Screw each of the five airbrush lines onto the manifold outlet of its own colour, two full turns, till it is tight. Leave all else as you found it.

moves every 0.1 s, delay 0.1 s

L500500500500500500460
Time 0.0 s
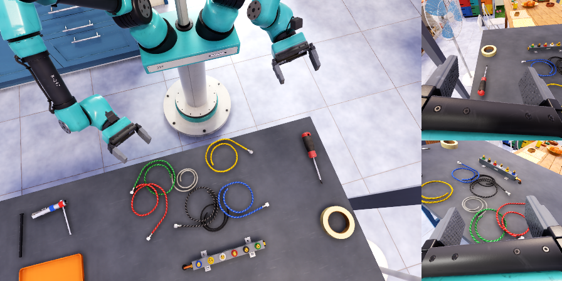C571 R438687305572519434442464427094 L565653351530513406407527474093

L499503495502501501460
L496508487504504501460
L493517475508507502460
L489525464513511504460
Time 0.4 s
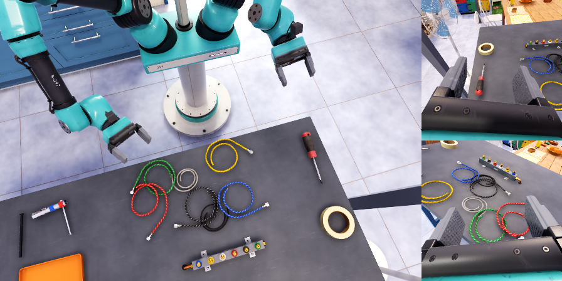C571 R438687305572519434442464427094 L563656345525520405406527481061

L486531455516514505500
L485534452517515504500
L485534451517515504500
L485532451516515505500
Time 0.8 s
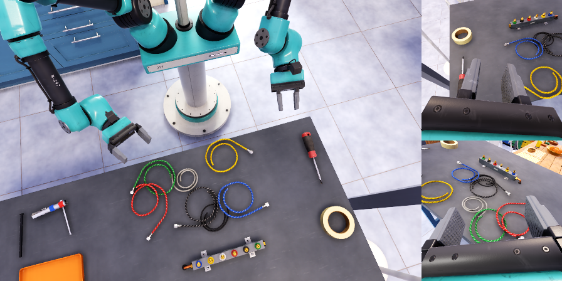C571 R438687305572520434442464427094 L557671325503544410403522508030

L484532450515516504500
L484530450514516503500
L485530449514516503500
L485529449513516503500
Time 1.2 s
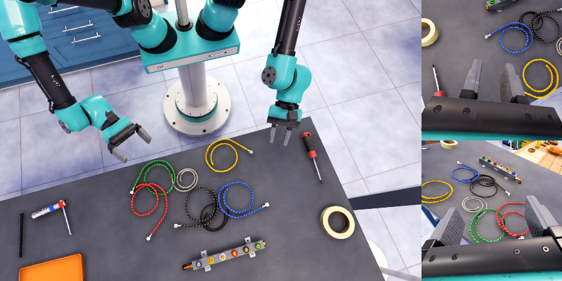C571 R438687305572520434442464427094 L550684303480562424407513535030

L484529449512516503500
L484529449511515502500
L486528451509514501500
L487526454507513501500
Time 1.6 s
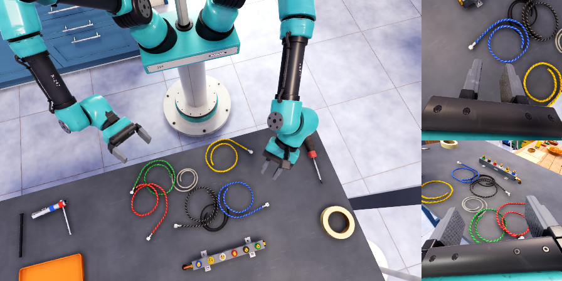C571 R438687305572520434442464427094 L543697281463573442417502556030

L488524456505512500500
L490522462503509499500
L491520466501507499500
L492521471500506499500
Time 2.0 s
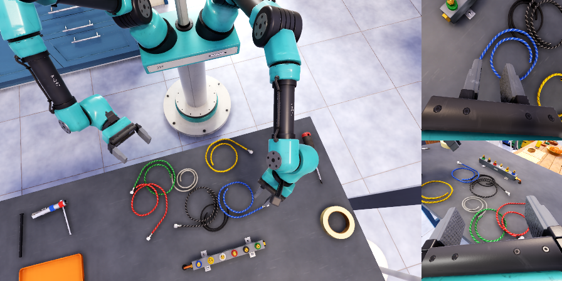C571 R438687305572520434442464427094 L539707263455576453427499568030

L494523478500505499500
L496522486499503500500
L498517494499501500500
L500509498
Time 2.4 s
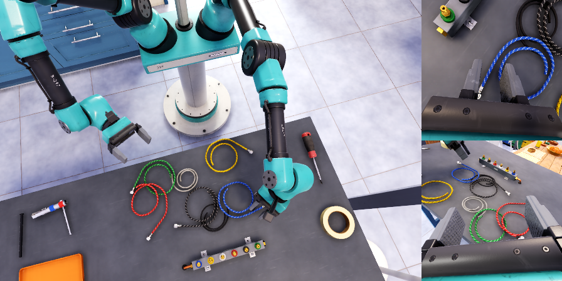C571 R438687305572520434442464427094 L537716257454577456431500572030

hold
hold
hold
L502507501500500500487
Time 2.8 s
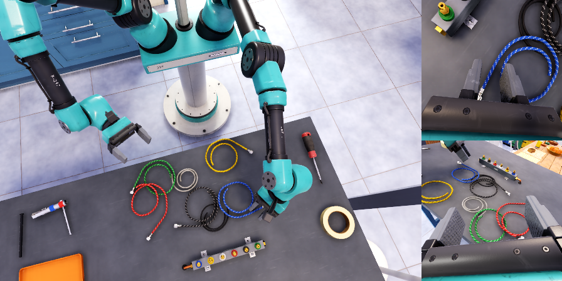C571 R438687305572520434442464427094 L537717257454577455430500572030

L504514502
L504518503
L503517502
L502514501
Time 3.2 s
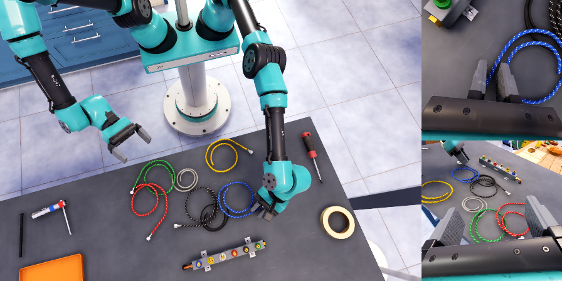C571 R438687305572519434442464427094 L538723258454577455431500572017

L501510500
L500505500
hold
hold
L500503500500500500483
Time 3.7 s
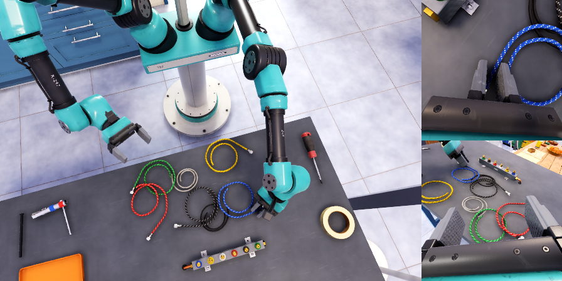C571 R438687305572519434442464427094 L539725258454576455430500572017

L500500500
hold
hold
hold
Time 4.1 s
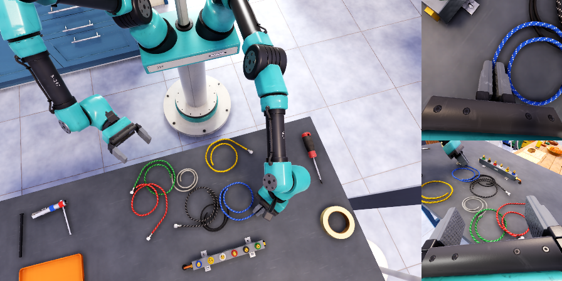C571 R438687305572520434442464427094 L539725258454576455430500572004

hold
hold
L499497502500501500500
L498495504500504500500
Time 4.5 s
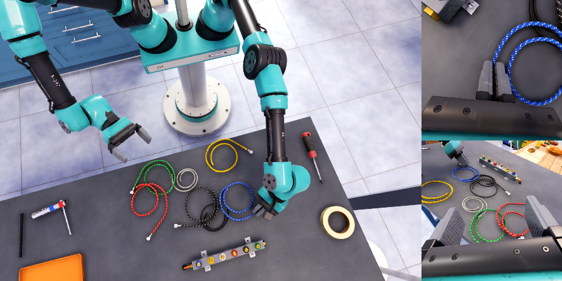C571 R438687304572520434442464427094 L538724258454576455431500572004

L495495510500509500500
L492497517501514500500
L491497523501519500500
L489499526500522500500
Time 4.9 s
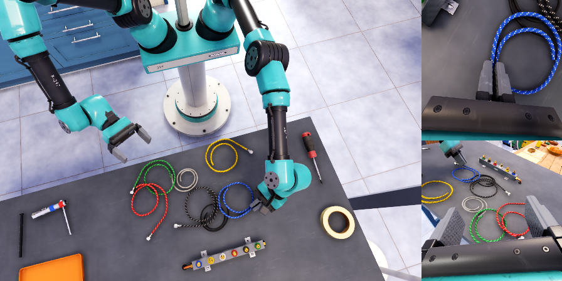C571 R438687305572519434442464427094 L535723265446577466447500585004

L490501525500521501500
L491502521501518501500
L494503515501512500500
L497503508500506500500
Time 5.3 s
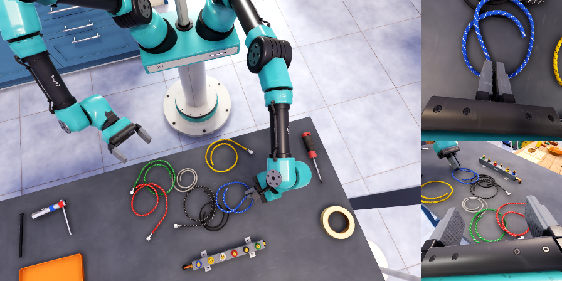C571 R438687305572519434442464427094 L532724274439577481470500595004

L499502503500503500500
hold
hold
hold
